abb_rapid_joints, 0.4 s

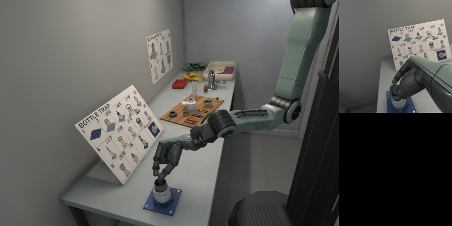R joints -36 3 105 -32 -63 97, 604 280 128, 46 52 -72, 75 -67 -1, 0, tips 20 44 148, 22 67 150, 8 54 75, -13 52 67. Torso joints 735. Base. Camera 487 779 617, 11 -88 -47, -99 -7 -10
MoveAbsJ [-36.1,2.8,104.7,-31.7,-62.6,96.5], vmax, fine, tool0;
g_MoveTo 0.0;
Set_thumb [19.6,43.8,148.4];
Set_index [21.7,67.5,150.0];
Set_middle [8.1,54.4,75.4];
Set_ring [-13.4,51.5,67.5];
Set_torso [735.2];
Set_base [0.0,0.0,0.0];

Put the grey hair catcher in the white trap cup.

MoveAbsJ [-36.1,2.6,103.4,-32.2,-61.3,97.4], vmax, fine, tool0;
g_MoveTo 0.1;
Set_thumb [21.5,58.7,143.3];
Set_index [24.3,52.8,145.3];
Set_middle [8.1,53.9,75.5];
Set_ring [-13.4,51.6,67.4];
